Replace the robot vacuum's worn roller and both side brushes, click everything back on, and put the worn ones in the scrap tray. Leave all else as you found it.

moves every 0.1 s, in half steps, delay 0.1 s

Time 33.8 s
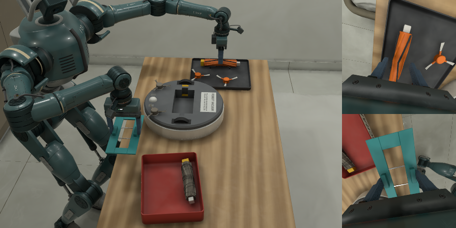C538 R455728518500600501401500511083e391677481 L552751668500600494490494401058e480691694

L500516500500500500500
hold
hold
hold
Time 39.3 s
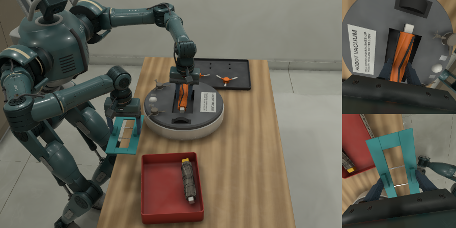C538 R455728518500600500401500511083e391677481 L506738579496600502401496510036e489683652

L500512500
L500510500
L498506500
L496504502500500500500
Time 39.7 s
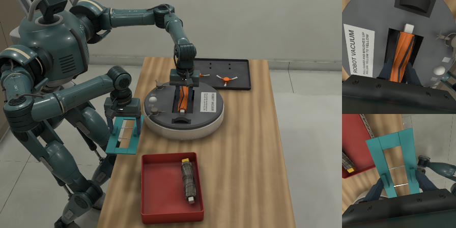C538 R455728518500600501401500511083e391677481 L506741579496600502401496510036e489684652

L494504501
L498504500
L502502498
L504502498
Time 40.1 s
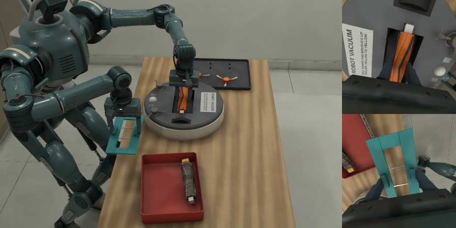C538 R456728518500600501401500511083e391677481 L505742579496600502401496510036e489685652

L506502501
L502502500
L500502500
L498504502
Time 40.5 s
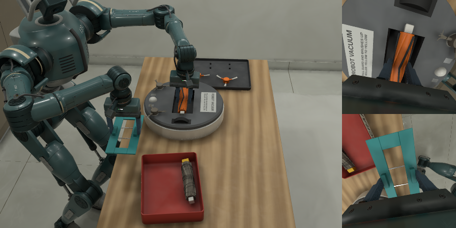C538 R455728518500600500401500511083e391677481 L506742579496600502401496510036e489685651

L496504502
L498504500
L502504498
hold
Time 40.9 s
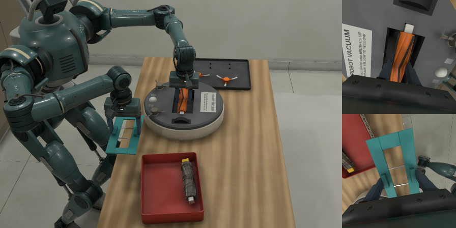C538 R455728518500600501401500511083e391677481 L505743579496600502401496510036e489686652

hold
hold
L500506500
L500512500498500500500
L500516502
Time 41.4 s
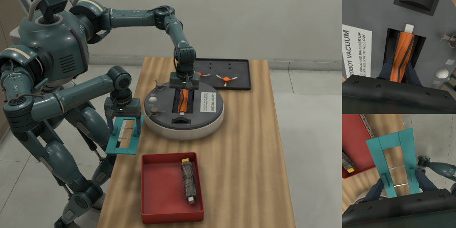C538 R455728518500600501401500511083e391677481 L506744579496600502401496510036e489686652

L500516502498500500500
L500514500498500500500
L500512500
hold
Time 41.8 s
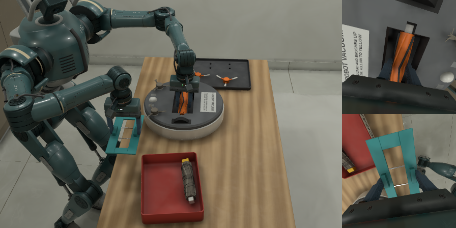C538 R455728518500600501401500511083e391677481 L506748579496600500401496510036e489688653

hold
hold
L500500500500500500511
hold
hold
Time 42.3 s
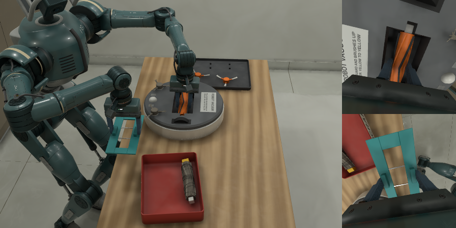C538 R455728518500600501401500511083e391677481 L506748579496600500401496510041e489688653

hold
R505500507 L500494500
R512500515 L500480500
R527500533 L500460500
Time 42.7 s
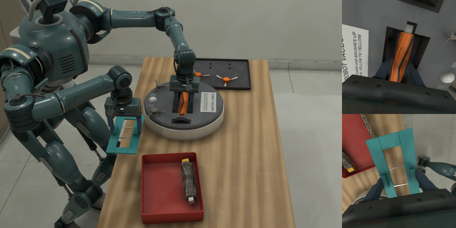C538 R456728519500600501401500511083e391677482 L506747579496600500401496510047e489688653

R543500553 L500438500
R555500570 L509432513496500504500
R560500577 L522442537489498509500
R564500581498498498500 L534460560482498514500
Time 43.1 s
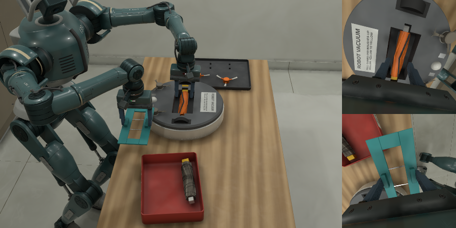C538 R466729531500600501401500511083e403676487 L507734581495600497401495510047e489683654

R564502581 L541476571478500518500
R564502581e573494570 L546488577476500519500
R564502579e568494576 L547494582474500519500
R564500579 L545494581474500517500
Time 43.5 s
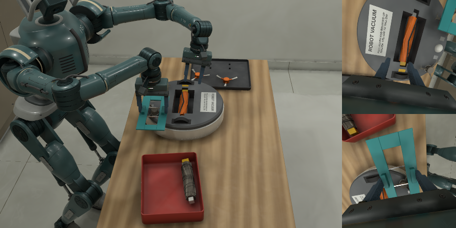C538 R480729549500600500401500510083e420675501 L516729597481596481402483512047e488685670

R564500581 L544494577476500518500
R562502579 L536496560482500516500
R560504575498498498500 L524498541489500511500
R557506571 L512498521493500505500
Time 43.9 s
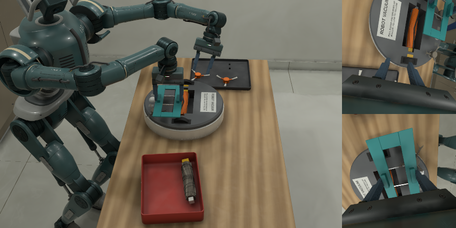C538 R494729566500600500401500510083e433676520 L525728612470589465405474515047e486689681

R551512564 L503500508
R541518549
R525522529 L500500500
R511516511
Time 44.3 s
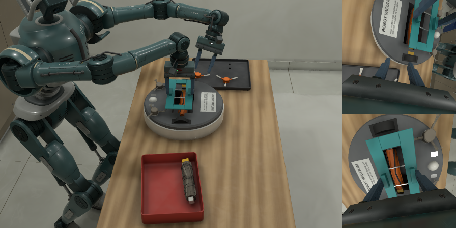C538 R504732579501600499400501510083e439679541 L526728614468588464405472516047e485689682

R504508502
hold
hold
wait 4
R504506498 L500500500500500500460
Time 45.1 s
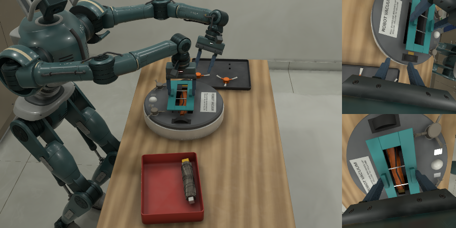C538 R505734580501600499400501509083e440680543 L526728614469588464405472516047e485689682

R508516497502502500500 L500500500500500500460
R508522497 L500500500500500500460
R506520497502502500500 L500500500500500500463
R506524499
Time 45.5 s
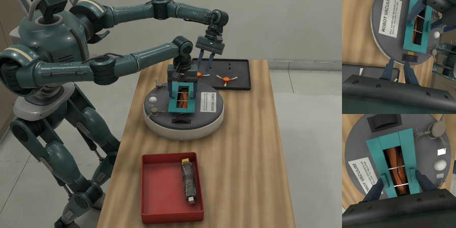C538 R506736579500600500401500510083e440682544 L526728614469588464405473516023e485689682

R506530499
R506532499
R506534499
R506534499
